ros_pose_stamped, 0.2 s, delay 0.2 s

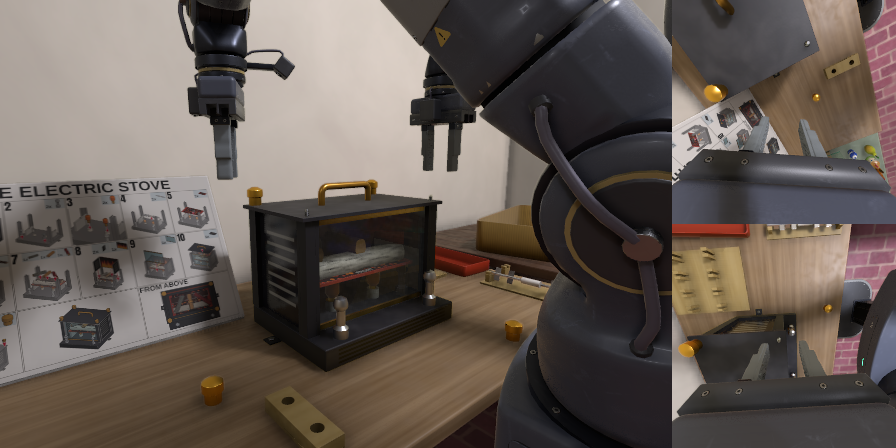R 451 -120 288, 0 0 -100, -100 -2 0, 42. L 545 255 287, 0 0 -100, -85 53 0, 42. Base. Camera -1 492 311, 77 -62 -18, -63 -78 -1
right_pose: {position: {x: 0.4508, y: -0.1195, z: 0.2885}, orientation: {x: 0.714, y: -0.701, z: -0.001, w: 0.002}}
right_gripper: {position: 0.0423}
left_pose: {position: {x: 0.5446, y: 0.2547, z: 0.2869}, orientation: {x: 0.487, y: -0.873, z: 0.000, w: 0.003}}
left_gripper: {position: 0.0423}
base: {forward: 0.0000, left: 0.0000, turn_left: 0.000}

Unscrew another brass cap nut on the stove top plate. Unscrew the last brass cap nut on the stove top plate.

right_pose: {position: {x: 0.5580, y: -0.1146, z: 0.2840}, orientation: {x: 0.494, y: -0.870, z: 0.001, w: -0.001}}
left_pose: {position: {x: 0.6120, y: 0.1858, z: 0.2831}, orientation: {x: 0.193, y: -0.981, z: 0.001, w: 0.001}}
